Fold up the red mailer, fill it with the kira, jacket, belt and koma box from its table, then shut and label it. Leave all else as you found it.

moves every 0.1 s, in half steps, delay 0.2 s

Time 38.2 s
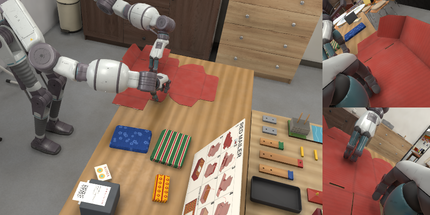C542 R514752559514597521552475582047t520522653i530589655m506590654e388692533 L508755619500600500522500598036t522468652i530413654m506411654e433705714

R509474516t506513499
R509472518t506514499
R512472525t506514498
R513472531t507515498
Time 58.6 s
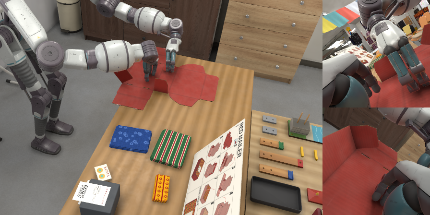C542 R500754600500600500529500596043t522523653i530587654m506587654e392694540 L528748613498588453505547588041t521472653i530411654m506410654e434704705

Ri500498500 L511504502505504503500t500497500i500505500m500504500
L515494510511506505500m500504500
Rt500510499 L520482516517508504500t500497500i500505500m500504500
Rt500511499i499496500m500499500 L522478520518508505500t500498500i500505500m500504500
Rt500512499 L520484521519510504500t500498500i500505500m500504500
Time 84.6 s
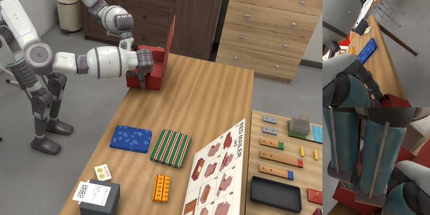C542 R493753579506600499514500599006t522537652i530560654m506569651e384689527 L477736580535593496508502600000t518445650i530429654m505434654e421716707

hold
Lt504500501i500505499
hold
Lt504499500i500506498
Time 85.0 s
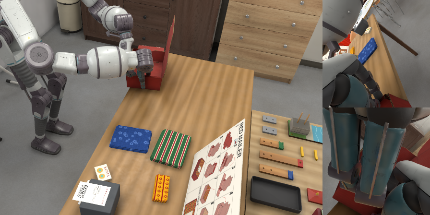C542 R493753579506600499514500599006t522537652i530560654m506569651e384689527 L477736580536593495508502600000t518445649i530429654m506434653e421716707

hold
L504548505t505497500i500507497m500504499
L504550505
L504552505
L504554505t505495499i500508497
Rt501525492
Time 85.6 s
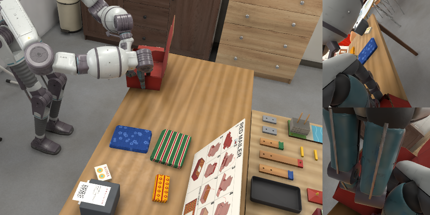C542 R493753579506600499514500599006t522537652i530560654m506569651e384689527 L477737580536593495508502600000t517444649i530429654m505434653e421716707

hold
Lt506493499i500509497m501505499
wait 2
L504558505t506492497i499511496m501505498
L504560505
L504562505t506491497m501506498
hold
Lt506489497i500512496
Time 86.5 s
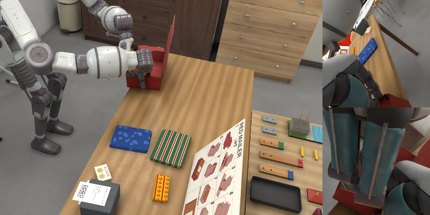C542 R493753579506600499514500599006t522537652i530560654m506569651e384689527 L477737580536593495508502600000t517444649i529430654m506434653e421716707

hold
Rt501521494i498477488 Lt506488496i500513495m501507498
Rt501515496i499482492m500502501 Lt506487496i500514495
Rt501512497i499486494m500504502
Rt501510498i499488495m500504502 Lt506486495
Rt501508498i500490496m500504501
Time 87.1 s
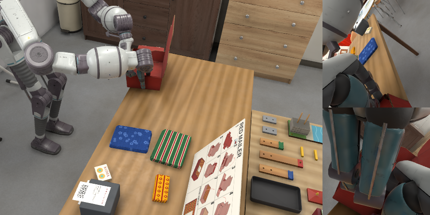C542 R493753579506600499514500599007t522537653i530560654m506570651e384689527 L477737580536593495508503600000t517444649i529430654m506434653e421716707

Rt501508498i499492497
Rt501507498i499493497
Rm500501501
Rt501506499i500494498
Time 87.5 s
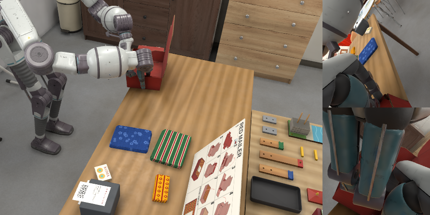C542 R493753579506600499513500599011t522535653i530559654m506574653e384689528 L477737580536593495508503600000t517444649i529430654m506434653e421716707

hold
hold
Rt502517496i499491496m500498499
Rt503527492i499484493m500495498
Rt504531489i499481491m500493497
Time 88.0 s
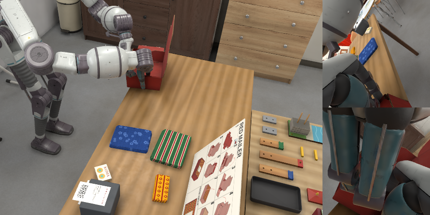C542 R493753579506600499513500599012t522534653i530559654m506575654e384689528 L477737580536593495508503600000t517444649i529430654m506434653e421716707

Rt504532489i500480491m500493498
Rt505531489
R504508498t505529490i500478490
hold
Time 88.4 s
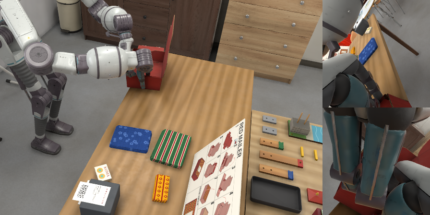C542 R493753579506600499514500599006t521538652i528560654m506568651e384689527 L477737580536593495508502600000t517444649i529430654m506434653e421716707

hold
R501508498501498503500t502515496i499489496 L504540505t503492498i500507498m500504499
R502506497t499500500i499500500 L503518507t499500500i500501500m500501500
R502504497499496502500i499501500m500501500 L503480514t500501500i500499500m500499500
Rt500499500 L502444526t500502500
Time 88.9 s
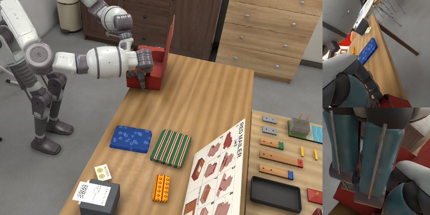C542 R493753579505600499513500599005t522538653i530561654m506566651e384689527 L477737580536593495508502600000t518444649i529430654m506434653e421716707

R499500497500496500500t500499500i500499500m500502500 L505440559502502501500i500500499m500499499
R498498499500496500500t500499500i500500499m500502500 L506466594t501508502i500496500m500494500
R496496499500496500500t500495500i500505501m500506501 L507494614t502514503i500492501m500490501
R498488499500496500500t500492500i500507498m500511502 L507498617t502518503i501489501m500488501
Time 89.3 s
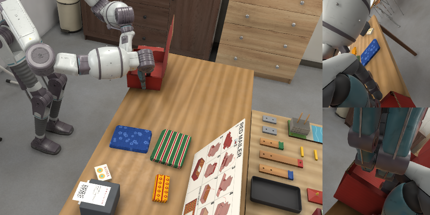C542 R494753578505600499511500599009t521536653i529564655m506567651e385689527 L477727586535594497508500600000t518445650i529429654m506432653e425713710

R498468496499496494500t500489500i500521500m500515503 L509500615t502517502i501488500m500487501
R499450497500498490500t500490500i500522499m500516502e487482477 L509500615t501515501i500488500m500488500
R500432500499500487500t500491501i501521501m500515502e486476471 L504502614503498499500t501511500m500491500e470488601
R502426508501502488500t500491500i501514500m500513501 L501504615503498495500i500496500e465486600
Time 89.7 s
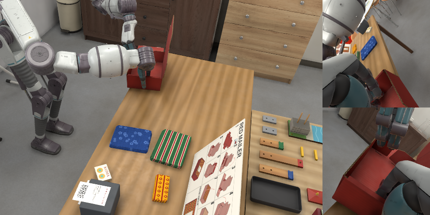C542 R494748578507600499508500600026t521528653i529571654m506578653e385687526 L479725609535594497509500600024t520462653i530418655m505419654e422712731

R503436524501510491500i500509500m500509500 L497510614507498490500e459484603
R506452538503522495500t500497500i500505500m500504500 L497510614507498486500
R507476543506530499500 L494514612508498481500
R501500544506534502500t500502500 L491518612510498478500
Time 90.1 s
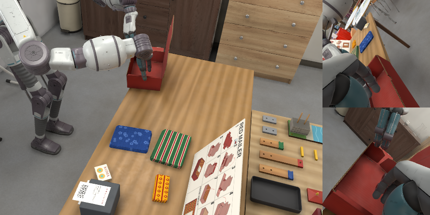C542 R495733579516599499511500599056t521518653i530594655m506595654e382683520 L480724632539592499508498600042t521473653i530410655m505411654e416708752

R501508544506536502500 L485524611511496476500
R502508543506538502500t500503500 L480528607511496476500
R503516541506536502500 L471544599513496475500
R503526538507534505500 L464558592513496475500e405476578
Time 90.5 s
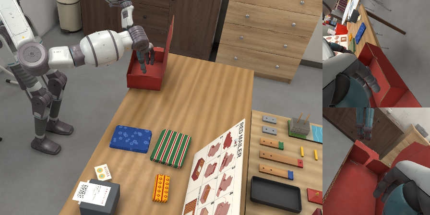C542 R496730588515599498533497594057t521518653i530596655m506596654e380685521 L478726655552585505505491599043t521473653i530410655m505411654e404701774

R501544530505530506500 L454574578513494475500e398490561
R503554521504526508500 L450582565513494475500e396500545
R501564516502518511500 L454590549510496475500e401516524
R503562509500512510500 L470596537509496477500e405530505
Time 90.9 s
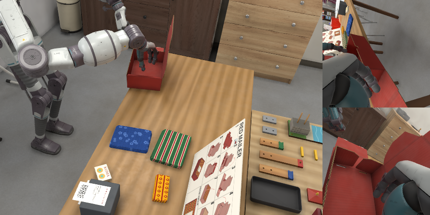C542 R496734596511599499555495583055t521520653i530596655m506596654e379690524 L472736674566574513500482598043t521473653i530410655m505411654e386696791

R503560507502510508500 L487598523506496477500
R503558507502510508500 L500592507502498479500
R499556504502508508500 L503582499500500483500
R501542503500506507500 L504562498499500487500
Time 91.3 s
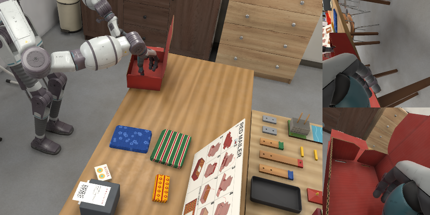C542 R497746598504600500564498577055t521520653i530596655m506596654e379694528 L466753683577561519494477597043t521473653i530410655m505411654e367701793

R501522503 L504534498
L501514498
hold
hold
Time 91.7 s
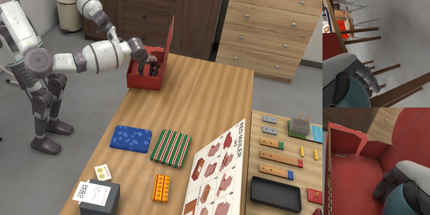C542 R497754599499600500568501574055t521520653i530596655m506596654e380697531 L467766683582554519492478597043t521473653i530410655m505411654e358708787

L498502499
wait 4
R500506500
R500512500
R498518499
R498522499
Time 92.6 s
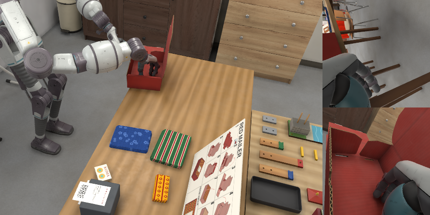C542 R497754599500600500568500574055t521520653i530596655m506596654e380697531 L467766683582554519492478597043t521473653i530410655m505411654e358708787

R498528499
R498534499
R498538499m500501500
Rt501501500
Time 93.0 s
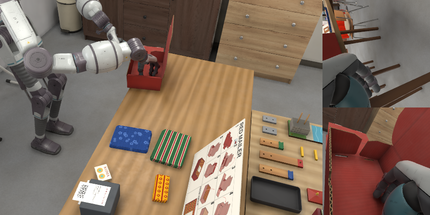C542 R497754599500600501568500574055t521520653i530595654m506596654e380697532 L467766683582554519492478597043t521473653i530410655m505411654e358708787

hold
Rm500502501
Ri500502501
R498540496 L515500496
R498542496t501502501i500503501 L532500495
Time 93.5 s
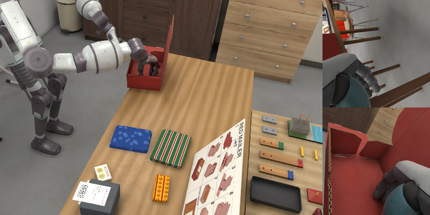C542 R497754600500600501568500574056t521519653i530595654m506595654e380697532 L466766683582554519492478597043t521473653i530410655m505411654e357708787

R498544496t501503501 L549502492500498500500
L562504491
Rm499502501 L560490490498502506500
Ri500503501m499503501 L548460497494508515500
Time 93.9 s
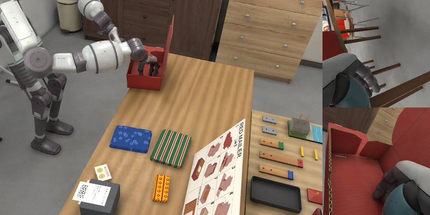C542 R497754599500600501568500574056t521519653i530595654m506596654e380697532 L471766682582553519491478597043t521473653i530410655m505411654e361709786

Ri500504501 L532438500489512526500
Rt501503500 L522432500486514534500
Rm500503501 L519436496484514538500
L517444492481512538500m500499500
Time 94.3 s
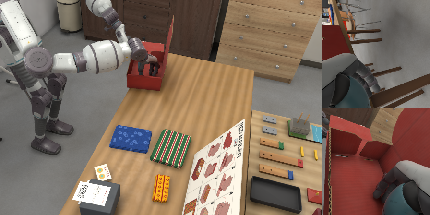C542 R497754599500600500568500574055t521519654i530595654m506596654e380697532 L479760681578561514497481598043t521473653i530410655m506410654e376701790

L517450490481508538500
R497544498i500505501 L516454487481506538500
Rt501503500 L521454480481504538500m499500500e549462500
L525456474480502540500e543484486
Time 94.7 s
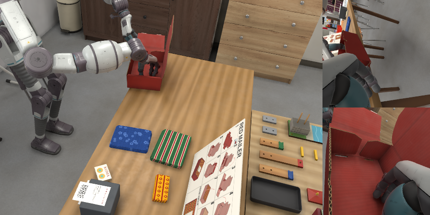C542 R497754599500600501568500574055t521519653i530595654m506596654e380697532 L480749680561579501509493599043t521473653i530410655m507410654e393682798

R498546499 L528456466480502540500
L530456460480500540500
L532458449481500535500m499499501
L536462437484500530500
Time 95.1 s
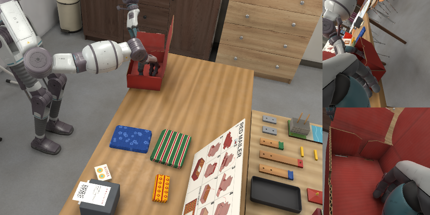C542 R497754599500600501568499574056t521520653i530595655m506596654e380697532 L482740675539591488511508599043t521473653i530410655m506410654e403677796

L539470425488502521500
Ri500506501 L540482421491502513500
L540498423493500503500
L539512429495500497500
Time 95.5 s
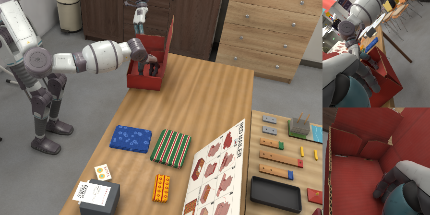C542 R497754599500600501568499574056t521519653i530595655m506596654e380697532 L487732662520595477508522597043t521473653i530410655m505410655e412683785

L538522434498500489500m501499499
Rt500504500 L541528436502498482500
L542542439510496485500i500493502m501499500
R498548499 L539558447519494496500i500490502
